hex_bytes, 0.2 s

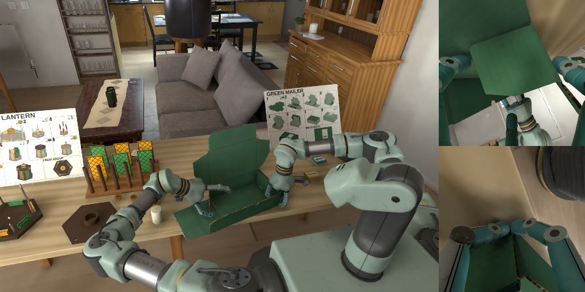R 240 790 778, -2 100 -7, -65 -7 -75, 7, tips 0 -12 144, 11 1 144, -9 7 143. L 0 744 762, 75 58 31, -40 2 92, 111, tips 0 63 146, 56 -32 146, -55 -32 147. Base. Camera 1605, 1 56 83, 100 -1 0

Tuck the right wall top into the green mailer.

83B81181280D84B7EEF5980D7BB8218398248197B384382081E7FF8168008008002AE8008008007FB80180E800800800800800800
